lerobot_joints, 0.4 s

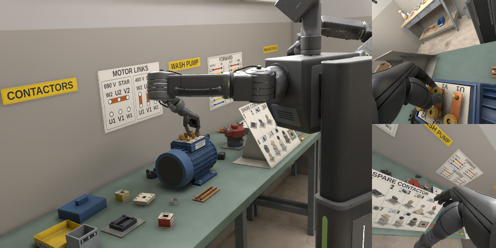R joints 170 74 -134 135 -84 81 -124, 382 -265 432, 0 0 -100, 100 0 0, 81, tips 13 -10 103, 18 89 104, 3 90 105, -11 90 102, -24 88 86. L joints 96 56 -108 91 130 -69 -85, 479 221 200, 2 1 -100, 31 95 1, 4, tips 15 -30 104, 13 -54 105, 5 -37 53, -9 -36 47, -19 -35 42. Torso joints 773. Base. Camera -809 971 599, 85 -48 -23, -50 -86 -7
{"right_j1.pos": 169.7, "right_j2.pos": 73.9, "right_j3.pos": -133.8, "right_j4.pos": 134.6, "right_j5.pos": -83.9, "right_j6.pos": 80.9, "right_j7.pos": -124.2, "right_grip.pos": 100, "right_thumb_x.pos": 12.6, "right_thumb_y.pos": -10.4, "right_thumb_z.pos": 103.3, "right_index_x.pos": 17.7, "right_index_y.pos": 89.0, "right_index_z.pos": 104.3, "right_middle_x.pos": 3.3, "right_middle_y.pos": 89.6, "right_middle_z.pos": 105.3, "right_ring_x.pos": -10.5, "right_ring_y.pos": 89.9, "right_ring_z.pos": 102.2, "right_little_x.pos": -23.7, "right_little_y.pos": 87.9, "right_little_z.pos": 85.8, "left_j1.pos": 95.6, "left_j2.pos": 55.5, "left_j3.pos": -107.5, "left_j4.pos": 91.5, "left_j5.pos": 129.8, "left_j6.pos": -68.8, "left_j7.pos": -84.6, "left_grip.pos": 5, "left_thumb_x.pos": 14.7, "left_thumb_y.pos": -29.5, "left_thumb_z.pos": 104.1, "left_index_x.pos": 12.6, "left_index_y.pos": -54.3, "left_index_z.pos": 105.3, "left_middle_x.pos": 5.5, "left_middle_y.pos": -37.3, "left_middle_z.pos": 53.1, "left_ring_x.pos": -8.9, "left_ring_y.pos": -36.3, "left_ring_z.pos": 47.0, "left_little_x.pos": -18.9, "left_little_y.pos": -35.0, "left_little_z.pos": 42.3, "t1.pos": 772.5, "forward.pos": 0.0, "left.pos": 0.0, "turn_left.pos": 0.0}

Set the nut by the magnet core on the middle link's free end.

{"right_j1.pos": 170.1, "right_j2.pos": 73.5, "right_j3.pos": -133.3, "right_j4.pos": 133.8, "right_j5.pos": -82.9, "right_j6.pos": 81.3, "right_j7.pos": -124.6, "right_grip.pos": 100, "right_thumb_x.pos": 12.5, "right_thumb_y.pos": -10.3, "right_thumb_z.pos": 103.3, "right_index_x.pos": 17.8, "right_index_y.pos": 89.0, "right_index_z.pos": 104.3, "right_middle_x.pos": 3.3, "right_middle_y.pos": 89.6, "right_middle_z.pos": 105.3, "right_ring_x.pos": -10.6, "right_ring_y.pos": 89.9, "right_ring_z.pos": 102.2, "right_little_x.pos": -23.7, "right_little_y.pos": 87.8, "right_little_z.pos": 85.8, "left_j1.pos": 98.8, "left_j2.pos": 49.1, "left_j3.pos": -112.2, "left_j4.pos": 84.8, "left_j5.pos": 135.3, "left_j6.pos": -78.8, "left_j7.pos": -101.1, "left_grip.pos": 0, "left_thumb_x.pos": 12.9, "left_thumb_y.pos": -37.9, "left_thumb_z.pos": 101.7, "left_index_x.pos": 14.7, "left_index_y.pos": -41.3, "left_index_z.pos": 101.1, "left_middle_x.pos": 5.5, "left_middle_y.pos": -37.3, "left_middle_z.pos": 53.2, "left_ring_x.pos": -8.6, "left_ring_y.pos": -36.0, "left_ring_z.pos": 46.8, "left_little_x.pos": -18.6, "left_little_y.pos": -35.0, "left_little_z.pos": 42.2, "t1.pos": 766.6, "forward.pos": 0.1, "left.pos": 0.2, "turn_left.pos": 0.0}
